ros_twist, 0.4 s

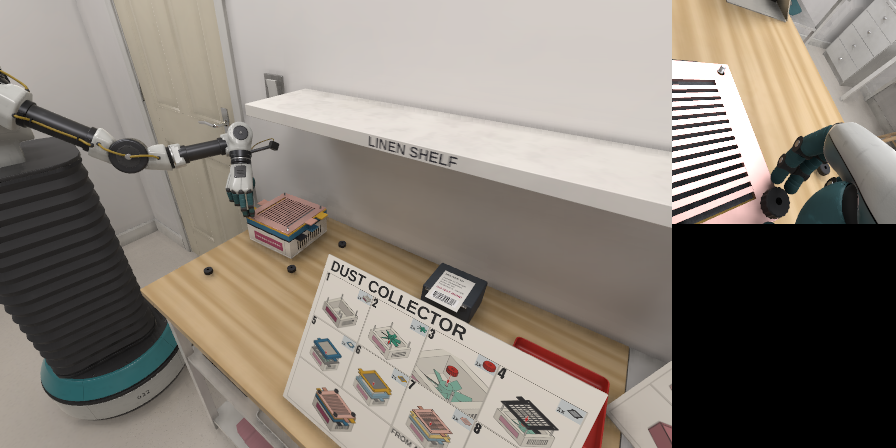R 480 -536 116, 0 0 -100, -60 -80 0, 32, tips 15 24 124, 24 71 125, 6 70 126, -10 40 62, -21 39 56. Base. Camera 80 -1375 647, 56 62 -55, 74 -67 -1

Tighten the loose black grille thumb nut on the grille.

twist: {linear: {x: -0.005, y: 0.000, z: -0.003}, angular: {x: -0.01, y: 0.01, z: 1.39}}
gripper: {position: 0.032}
thumb: {thumb_x: 0.000, thumb_y: 0.000, thumb_z: 0.000}
index: {index_x: 0.000, index_y: 0.000, index_z: 0.000}
middle: {middle_x: 0.000, middle_y: 0.000, middle_z: 0.000}
ring: {ring_x: 0.000, ring_y: 0.000, ring_z: 0.004}
little: {little_x: 0.001, little_y: 0.001, little_z: 0.004}
cmd_vel: {linear: {x: 0.000, y: 0.000}, angular: {z: 0.000}}
